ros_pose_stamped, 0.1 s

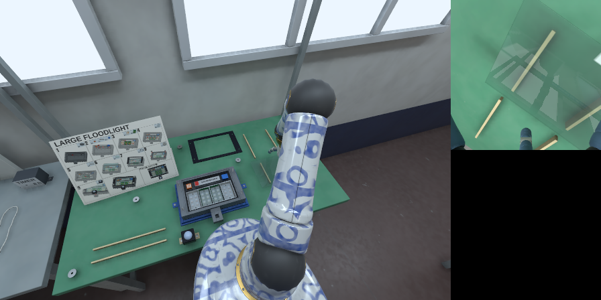R 447 -322 857, 0 -33 -94, 0 94 -33, 142, tips 0 -105 130, 92 53 131, -90 53 132. Base. Camera 14 129 1605, 61 -19 -77, -29 -96 0
pose: {position: {x: 0.4469, y: -0.3221, z: 0.8571}, orientation: {x: 0.001, y: -0.986, z: 0.169, w: 0.001}}
gripper: {position: 0.1421}
thumb: {thumb_x: 0.0000, thumb_y: -0.1051, thumb_z: 0.1305}
index: {index_x: 0.0917, index_y: 0.0530, index_z: 0.1314}
middle: {middle_x: -0.0904, middle_y: 0.0526, middle_z: 0.1322}
base: {forward: 0.0000, left: 0.0000, turn_left: 0.000}

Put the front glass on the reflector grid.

pose: {position: {x: 0.4475, y: -0.3208, z: 0.8519}, orientation: {x: 0.001, y: -0.986, z: 0.169, w: 0.000}}
thumb: {thumb_x: 0.0000, thumb_y: -0.1042, thumb_z: 0.1307}
index: {index_x: 0.0919, index_y: 0.0531, index_z: 0.1312}
middle: {middle_x: -0.0915, middle_y: 0.0529, middle_z: 0.1311}
base: {forward: 0.0000, left: 0.0002, turn_left: 0.000}
